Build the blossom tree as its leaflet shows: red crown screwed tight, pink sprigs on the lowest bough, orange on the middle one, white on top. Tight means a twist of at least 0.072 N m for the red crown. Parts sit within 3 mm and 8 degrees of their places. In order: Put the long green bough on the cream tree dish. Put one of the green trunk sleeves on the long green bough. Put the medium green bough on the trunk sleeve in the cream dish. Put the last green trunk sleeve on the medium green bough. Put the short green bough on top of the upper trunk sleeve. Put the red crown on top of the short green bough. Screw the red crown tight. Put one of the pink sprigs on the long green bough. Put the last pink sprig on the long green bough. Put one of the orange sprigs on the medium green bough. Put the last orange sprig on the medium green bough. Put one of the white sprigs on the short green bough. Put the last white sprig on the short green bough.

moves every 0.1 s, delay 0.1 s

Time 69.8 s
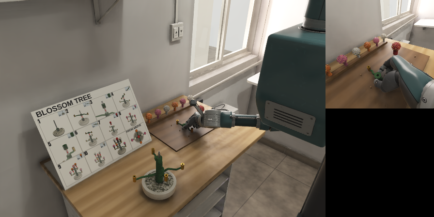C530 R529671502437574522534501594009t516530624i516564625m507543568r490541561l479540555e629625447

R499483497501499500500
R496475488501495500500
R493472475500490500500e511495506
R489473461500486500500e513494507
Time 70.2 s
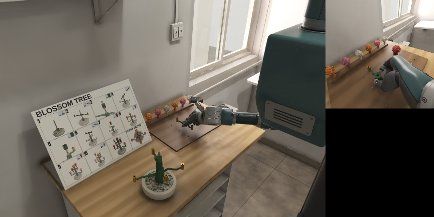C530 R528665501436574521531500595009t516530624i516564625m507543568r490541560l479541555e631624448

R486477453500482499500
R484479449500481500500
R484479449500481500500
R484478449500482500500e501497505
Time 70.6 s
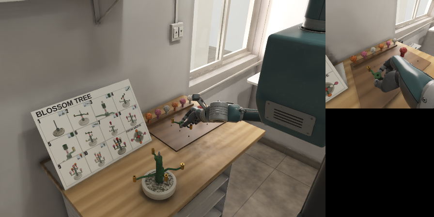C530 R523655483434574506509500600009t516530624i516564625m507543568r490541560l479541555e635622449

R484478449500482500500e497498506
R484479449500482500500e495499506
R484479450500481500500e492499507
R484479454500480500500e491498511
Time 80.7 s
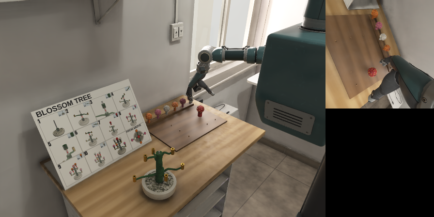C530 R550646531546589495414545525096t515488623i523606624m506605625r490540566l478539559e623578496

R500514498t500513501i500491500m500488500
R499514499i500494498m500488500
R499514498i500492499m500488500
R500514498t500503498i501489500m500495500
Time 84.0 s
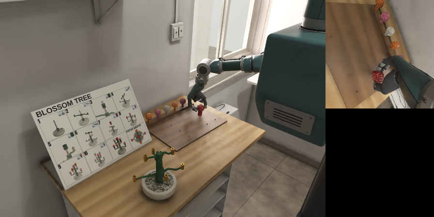C530 R550660531546589495414545525036t515521624i524572625m506572625r490541560l478540554e619584494

R491480473500482500500
R487486461500473500500
R484492455500469499500
R485495455500465499500e496499501
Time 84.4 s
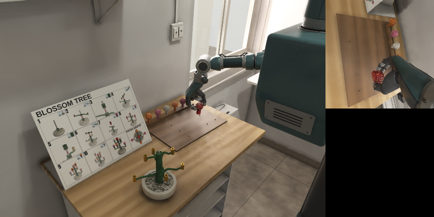C530 R546653520545589508411545500036t515521624i524572625m506572625r490541559l478541554e622582495

R486495459500463500500e494498502
R487493461500463500500
R486491458500463500500
R484488454500462499500
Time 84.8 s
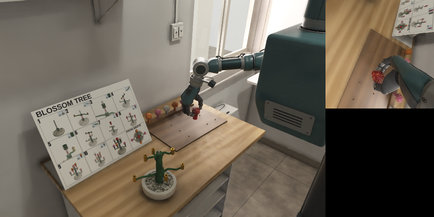C530 R540651504535589529423545456036t515521624i524572625m506572625r490541559l478541554e620582495

R482485451500462499500
R481483448500462499500
R480481446500463500500
R479479443499463500500
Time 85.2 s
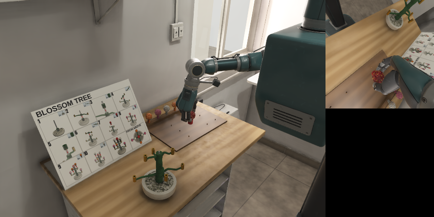C530 R533645485515589544457546422036t515521624i524572625m506572625r490541559l478541554e613582495

R478476442500463499500
R478477443500464499500e458495497
R479477446500465499500
R480478447500464499500
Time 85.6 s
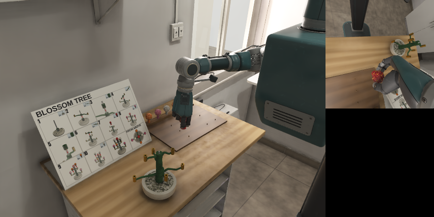C530 R523636462491589545501546411036t515521624i524572625m506572625r490541559l478541554e598582494

R480478447500463499500
R481478446500462500500
R482480448500462500500
R484482450500463499500
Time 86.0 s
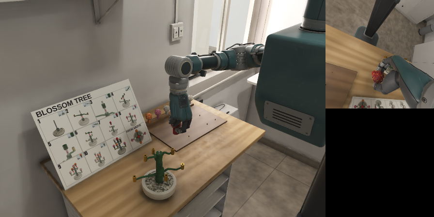C530 R514627440469589535547546424036t515521624i524572625m506572625r490541559l478541554e579579490

R485483452500463499500
R486485453500462499500
R487486455500462500500
R489488457500463500500e465484475
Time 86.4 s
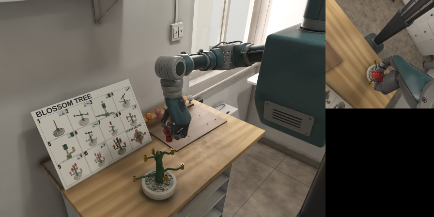C530 R508621421457589514579545459036t515521624i524572625m506572625r490541559l478541554e562575481

R490490460500465500500e468475478
R493493469500471500500t501506499i499497500m500497500r500501500e475477482
R495495479500479500500
R498497489500489500500
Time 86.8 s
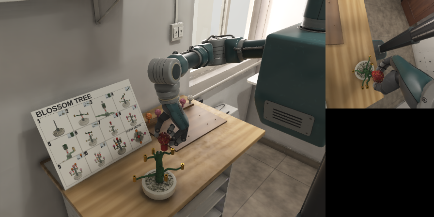C530 R504617406454589494589546498036t515521624i524572625m506572626r490542559l478541554e549567471

R500499495
hold
hold
hold
hold
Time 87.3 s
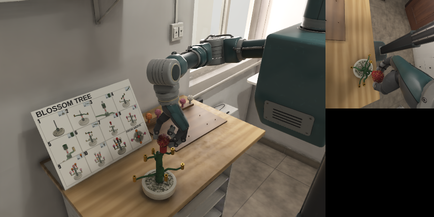C530 R504617404455589491589546503036t515521624i524572626m506572626r490542559l478541554e547566469

hold
R501500500
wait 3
R498503504499500500500
R494505509
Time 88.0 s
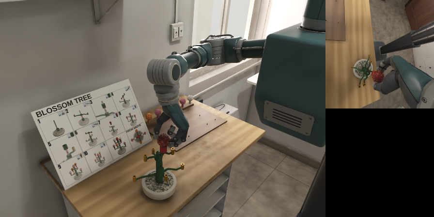C530 R504617404455589491589546503036t515521624i524572626m506572626r490542559l478541554e547566470

R492506513499500500500
R493506511499500500500
R497505506
R499504500
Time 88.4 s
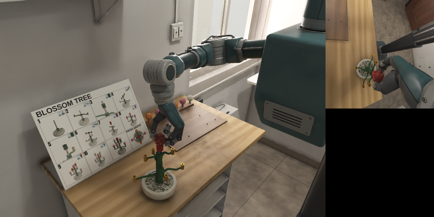C530 R501619409455589489589545502036t515521624i524572626m506572626r490542559l478541554e549567472

R500503497
R500503497
R501503498
R501503498
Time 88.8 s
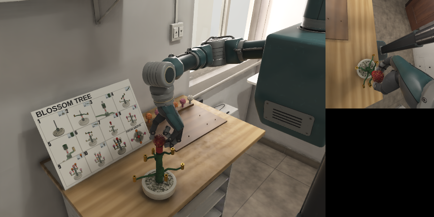C530 R500621408455589489589545502036t515521624i524572626m506572626r490542559l478541554e549568471

R501503498
R500503499
hold
R501502499
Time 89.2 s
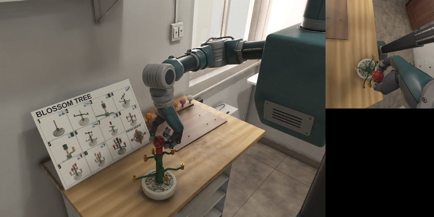C530 R500622408455589489589546502036t516521624i523571625m506571626r490542559l478541554e549569471

hold
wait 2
R501501498500512500500
R501501496500526500500
R500501495500542500500
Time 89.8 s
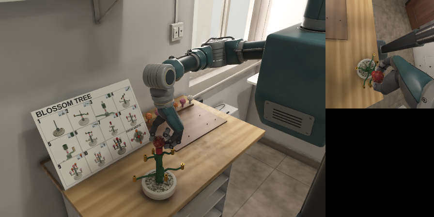C530 R501622408454588492589546498036t515520624i523571625m506571625r490542559l478541554e549569471

R500501494500553500500
R499501493500559501500
R497501493499561501500
R496501494499561501500
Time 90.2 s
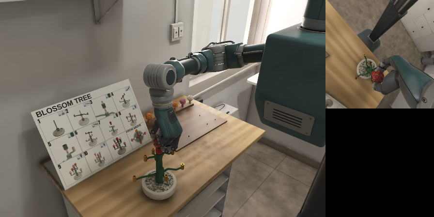C530 R500622408459589523568546443036t515520624i523571625m506571625r490542559l478541554e550573470

R496501495499561500500
R495501496500561500500t499507499m500499500l500500499e501507497
R495501497500561500500
R494501499500561501500e499498500
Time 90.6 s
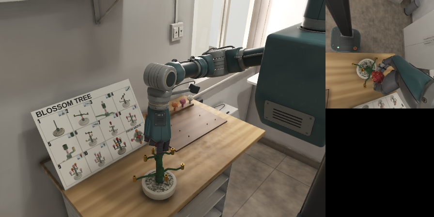C530 R500622407491589545502546411036t515520624i523571625m506571626r490542559l478541554e551577468

R494501500500561501500e498495501
R494501501500561501500t501508499i500499500e497487504
R495501502500561501500e495482504
R496500504500561501500t502508499e497485504
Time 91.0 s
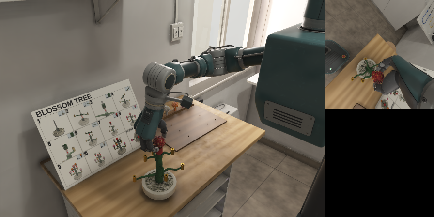C530 R499622407529588537435546440036t514520624i523570625m507571626r490542559l478541553e550576469

R497501504500561501500e498494501
R498501505500561501500e498494501
R500501505500560500500e498494501
R501500505500560500500e498492501
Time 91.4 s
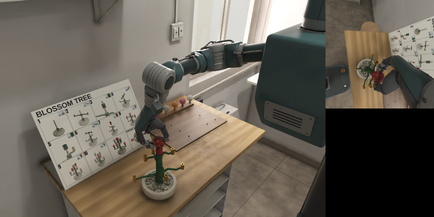C530 R499622408547588503412547509036t514520624i524571626m507571626r490542559l478541553e549571470

R502500505501561500500e498491501
R503500504501561500500e498492501
R504500503501561500500e499492502
R505501503500560500500m500498499e498488502
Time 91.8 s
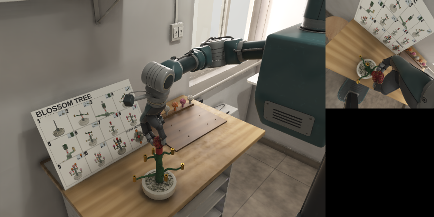C530 R499622408534588467449547572036t515521624i524571626m507572626r490542559l478541553e548568470

R505501502500558500500e500491503
R505500501500549500500
R504500500500537500500
R502501500500521499500
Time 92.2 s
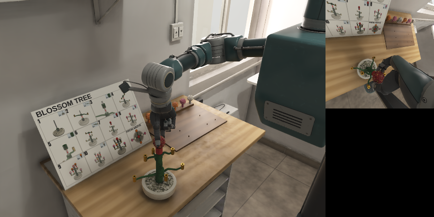C530 R500622409501588452515547587035t514521624i524571626m507572625r490542559l478541553e548566471

hold
hold
R501500499
Rt502505500
Rt501502500i500499500m500499500
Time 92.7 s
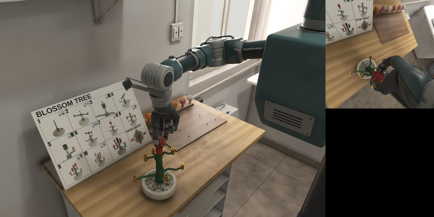C530 R500622409493588453532547582036t515521624i524571626m507572625r490542559l478541553e549568471

Rt500499500i500501500m500501500
Rt500499500i500502500m500502500
R500500499500498500500t500498500i500503500m500503500
R499500499500488500500t500498500i500503500m500503500
R498500499501475500500t500495500i500507500m500506500r500500501l500500501
R497500498501460500500i500505500r500500502l500499503
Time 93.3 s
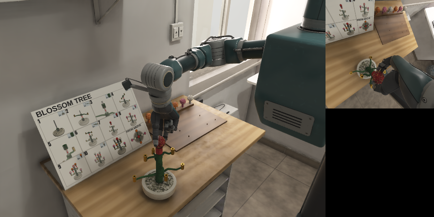C530 R500622409496588452526547584041t514518625i524574626m507575626r490542559l478541553e549567471

R495499497500448500500t500498500m500503500l501499504e496483501
R495499496500442500500r500500502l501499504e497482502
R496499496500441500500t501501500r500500502e499496500
R497500495500441500500l500500502e501504500
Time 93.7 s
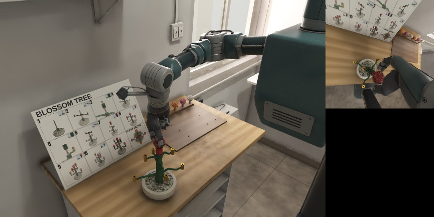C530 R499622409526588460468547582050t514514625i524579626m507579626r490542561l479539557e547561471

R498500494500441500500r499500502e502511499
R499500494500441500500l500500501e502505501
R501501493500441500500e501504500
R501500494500441501500r500499501e503507501
